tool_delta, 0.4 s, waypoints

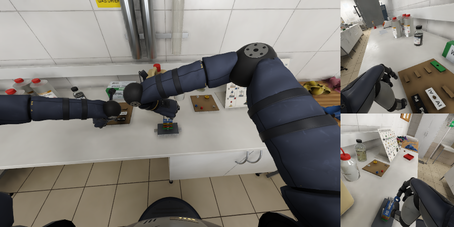R -9 392 377, -2 93 37, 100 0 7, 5, tips 17 32 106, 18 61 108, 6 43 67, -10 42 60, -22 41 55. L -351 500 414, -3 91 40, 100 0 8, 39, tips 15 -10 124, 15 -83 125, 6 -44 74, -10 -40 66, -21 -39 59. Base. Camera 561, 0 73 68, 100 0 0

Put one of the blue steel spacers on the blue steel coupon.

R509498508500500500498t500501499i501496499m500500500r500499499l500500500 L500500500500500500499t500500500i500500500m500500500r500500500l501500499 B500500500
